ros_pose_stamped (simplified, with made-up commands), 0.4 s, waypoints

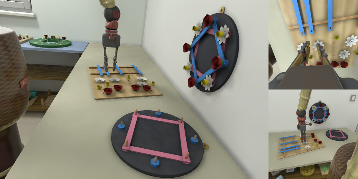R 545 250 862, 0 -1 -100, 100 4 0, 27. Base. Camera 513 -656 1161, 18 89 -42, 98 -15 10
pose: {position: {x: 0.5446, y: 0.2496, z: 0.8616}, orientation: {x: 0.693, y: 0.721, z: -0.005, w: 0.005}}
gripper: {position: 0.0273}
base: {forward: 0.0000, left: 0.0000, turn_left: 0.000}

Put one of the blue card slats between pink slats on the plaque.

pose: {position: {x: 0.5262, y: 0.3816, z: 0.8492}, orientation: {x: 0.654, y: 0.756, z: -0.001, w: 0.002}}
base: {forward: -0.0001, left: 0.0000, turn_left: 0.000}
